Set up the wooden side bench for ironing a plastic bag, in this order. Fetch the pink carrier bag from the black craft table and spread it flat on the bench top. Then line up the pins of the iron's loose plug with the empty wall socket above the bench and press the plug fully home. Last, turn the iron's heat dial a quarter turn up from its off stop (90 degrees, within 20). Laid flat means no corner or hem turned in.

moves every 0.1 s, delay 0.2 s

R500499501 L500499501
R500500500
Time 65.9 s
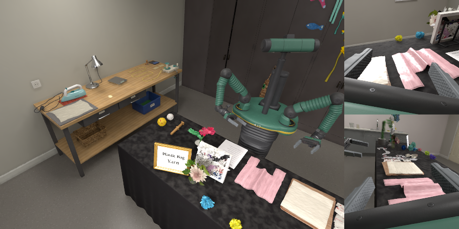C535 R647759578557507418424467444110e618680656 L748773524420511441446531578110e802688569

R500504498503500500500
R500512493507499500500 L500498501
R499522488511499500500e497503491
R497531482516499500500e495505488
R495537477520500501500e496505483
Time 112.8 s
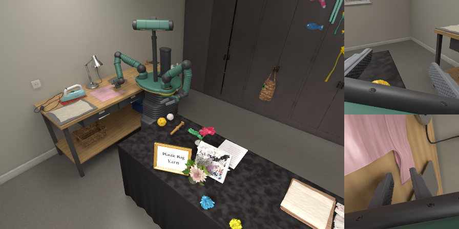C535 R316799824441555559461417539034e343703834 L481773681417511445451531581110e537688723

R504476462497495497507
R504476462496495497500
R503476462496495497504e507488492
R503477463497495497500e505490491
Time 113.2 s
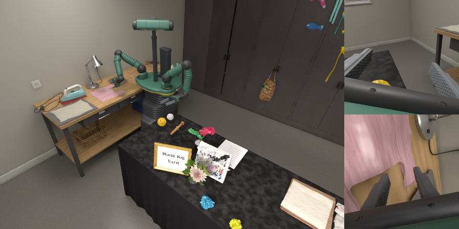C535 R318789807440561552454421539048e347695829 L481773681417511445451531581110e537688723

R503479466497495497500e505492491
R502483474497496498500e504493494
R501489484498497498500
R501494493
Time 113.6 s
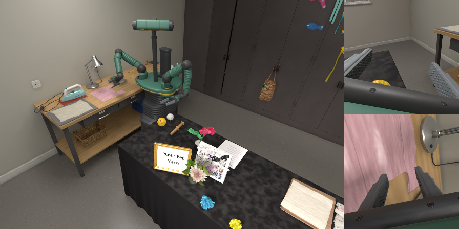C535 R319780792439566545447425539052e349692826 L481773681417511446451531581110e537688723

hold
R500499501
hold
hold
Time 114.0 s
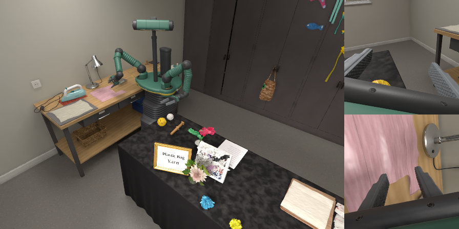C535 R319778789439567543445426539052e349691825 L481773681417511446451531581110e537688723

B501500500
B506500500
B513500500
B519500500
B526499500
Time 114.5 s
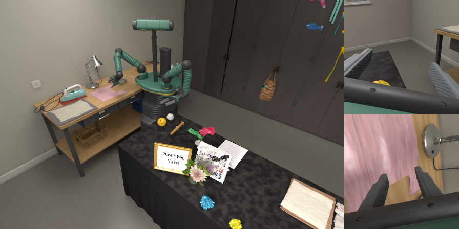C535 R318778787439567543446426539052e347691823 L480773680417511445451531581110e536688721

B532499500
B538499500
B543500500
B549500500
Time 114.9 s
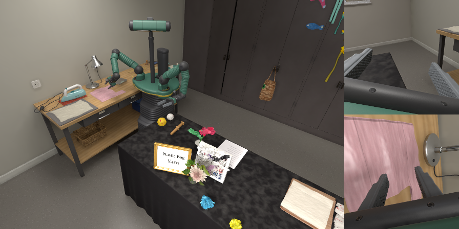C535 R309778777439567543445426539052e339691813 L471773669417511445451531581110e527688711

B554499500
B558499500
B561499500
B565499500
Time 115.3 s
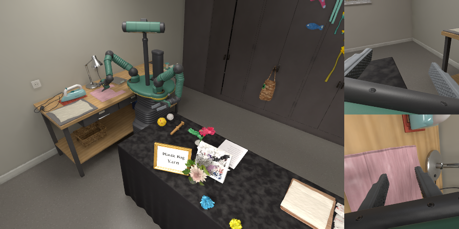C535 R294778759439567543445426539052e324691795 L456773651417511445451531581110e512688693

B568499500
B570499500
B571499500
B572499500
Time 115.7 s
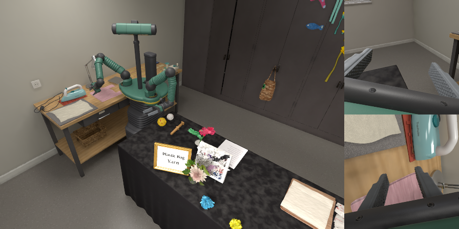C535 R275778737439567543445426539052e305691773 L437773629417511446451531581110e493688671

B572499500
B572499500
B572499500
B570499500
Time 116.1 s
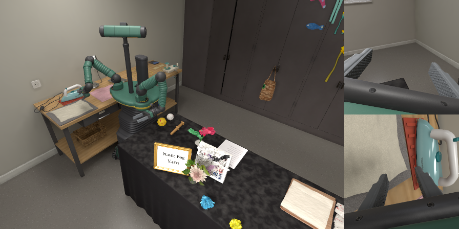C535 R255778712439567543445426539052e285691749 L417773605417511446451531581110e473688647

B568499500
B565499500
B562499500
B558499500
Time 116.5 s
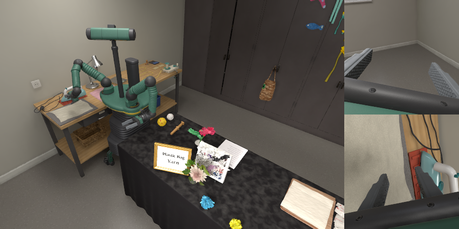C535 R236778689439567543445426539052e266691726 L397773582417511446451531581110e454688624

B554499500
B549499500
B544499500
B538500500
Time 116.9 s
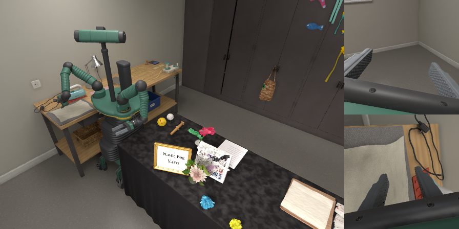C535 R220778671440567543445426539052e250691708 L382774563417511446451531581110e438688606

B532500500
B526500500
B520499500
B513499500
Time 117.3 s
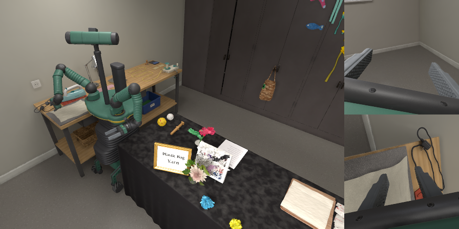C535 R211778660440567543445426539052e241691696 L373774552417511446451531581110e429688594

B507500500
hold
hold
hold
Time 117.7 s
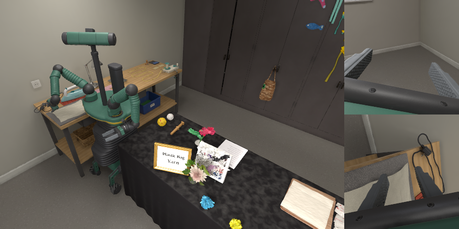C535 R208778657440567543445426539052e238691693 L370773549417511446451531581110e426688591

hold
hold
R499499502498501501500
R499498503496503501500
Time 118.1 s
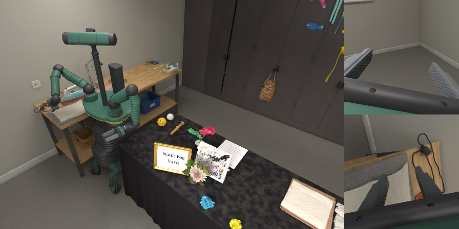C535 R209778657439567543445426539052e239691693 L370773549417511446451531581110e427688591

R497498505494506502500
R495498506491508503500
R494498508488510505500
R493498509485513506500
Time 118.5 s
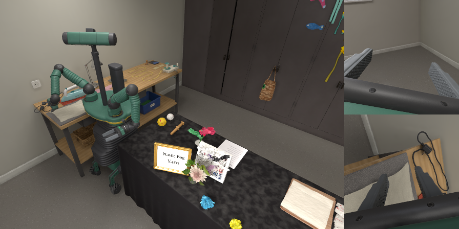C535 R207778658441569541451428549052e239691697 L370773549417511446451531581110e427688591

R491497511483515506500
R489497512481517506500e507502529
R488498513480517505500
R487498514480517505500
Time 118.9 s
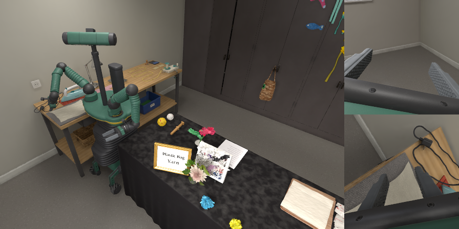C535 R204777662443574537470440574052e242690707 L370773549417511446451531581110e427688591

R487498514480518504500
R487498515480518503500
R486499515480518502500
R486499516480518502500
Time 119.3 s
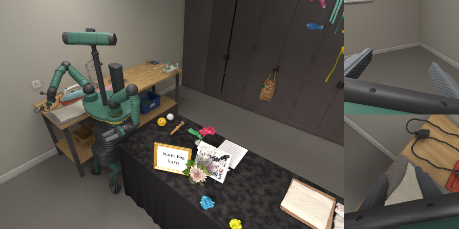C535 R198777668448580528494464593052e247692720 L370773549417511446451531581110e427688591

R486499516480518501500e512516531
R486500515481518499500
R486500515481519498500
R486500515482519498500
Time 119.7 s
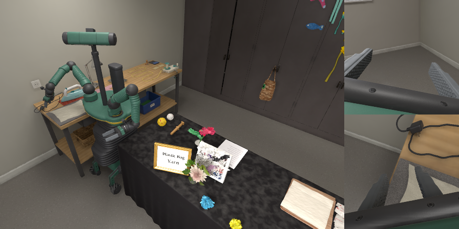C535 R192777674453587517520492598052e252698733 L370773549417511446451531581110e427688591

R486500514482519498500
R487501514483520497500
R488501514483521497500
R488501513484521496500
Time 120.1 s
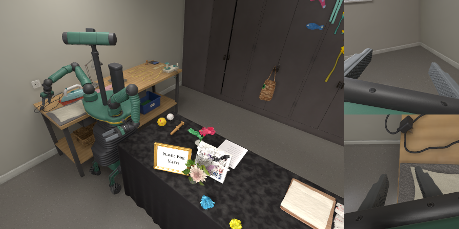C535 R186778680460592506547515587052e255705741 L370773549417511446451531581110e427688591

R488501513484521495500
R489501513485521495500e502516509
R489502513486522494500e500515507
R489502512486522494500e499513505
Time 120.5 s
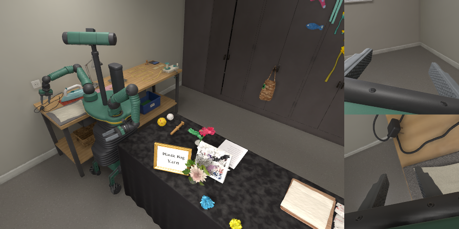C535 R181779685467594495573528563052e257711745 L370773549417511446451531581110e427688591

R489502511487522493500e498511503
R489502512487522493500
R489502512488522492500
R489503513488522491500
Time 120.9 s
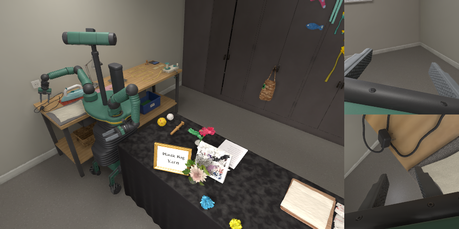C535 R176780690474596486591529530052e256716747 L370773550417511446451531581110e427688591

R489503512489522491500
R488503513489523491503
R488503513489523490500
R488503513490522489500
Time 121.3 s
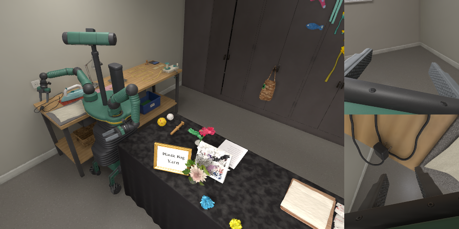C535 R171782696481595477598518494055e254720746 L370773550417511446451531581110e427688591

R489504513491522489500
R489504512491522489500
R490504512492520489500
R490503511494518490500
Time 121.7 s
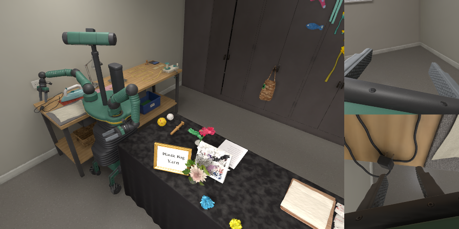C535 R166784701488594468592499461055e249723744 L370773550417511446451531581110e427688591

R492502509495515491500
R494501506496512493500
R496501504497509496500
R498500503499506498500
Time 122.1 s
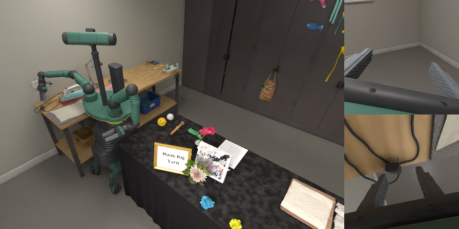C535 R162785705493592462580483442055e244726739 L370773550417511446451531581110e427688591

R500499502500503499500
hold
hold
hold
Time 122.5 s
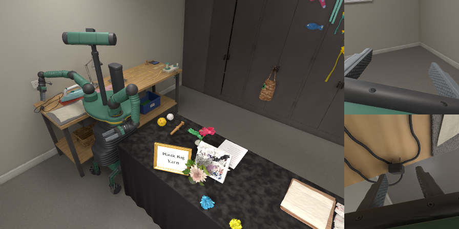C535 R161786706493592462576480438055e244726739 L370773550417511445451531581110e427688591

hold
hold
R501498499
hold
hold
R501498500
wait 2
R498502498501500498500
R495507496503499496500
R490514492506499493500
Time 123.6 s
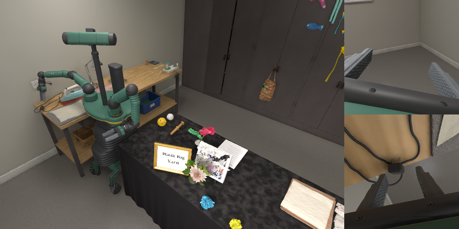C535 R161786705494592462576480438055e243726738 L370773550417511445451531581110e427688591

R487518490508498491500
R488519489507498492500
R492518491506499495500
R497516493
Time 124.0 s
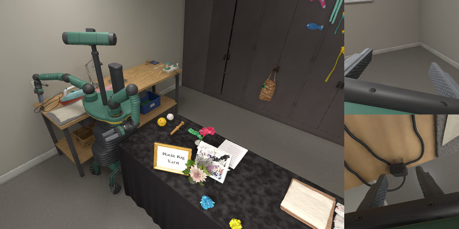C535 R156793702505595470575476438055e231730721 L370773550417511446451531581110e427688591

R500514494
R501513495500500500500
R501512496
R500509496
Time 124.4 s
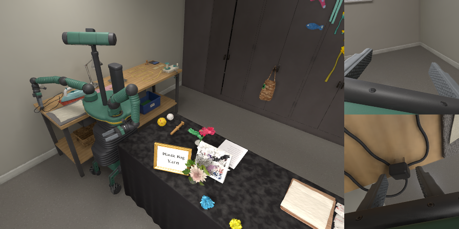C535 R155800699507596473575477438055e228734717 L370773550417511446451531581110e427688591

R501505498
hold
R501499500
hold
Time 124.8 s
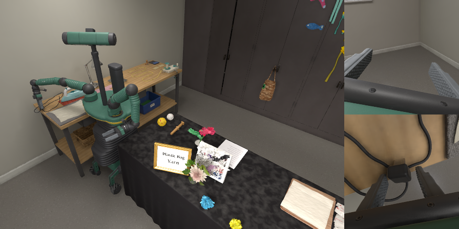C535 R155804698508596473575477438055e228735717 L370773550417511445451531581110e427688591

hold
hold
R501497500500500500460
R501497500500500500460
R501498500500500500460
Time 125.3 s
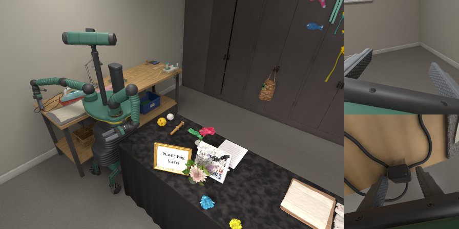C535 R155804698508596473575477438055e228735716 L370773550417511446451531581110e427688591

R501499500500500500461
hold
hold
hold
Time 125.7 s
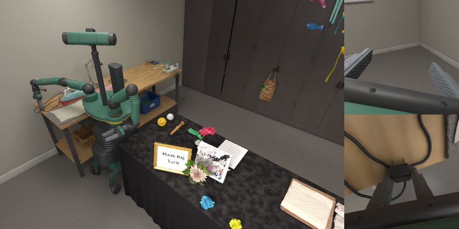C535 R155804698508596473575477438035e228735716 L370773550417511446451531581110e427688591

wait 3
R501495500
R502490501
R503483501
R504478501501498501500
R503475502503496501500
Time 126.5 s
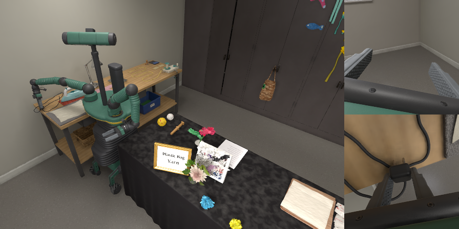C535 R156801698508596473575477438035e229733717 L370773550417511446451531581110e427688591

R503475503505493501500
R501478503507489502500
R500482504508486503500
R499485505509485503500
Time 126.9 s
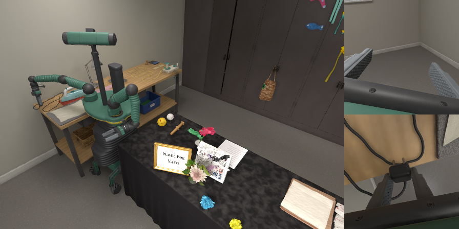C535 R156791699508598480581482444035e229727716 L370773550417511445451531581110e427688591

R498486505510485503500
R498485505510484504500
R498485505510484504500
R498485505510484504500
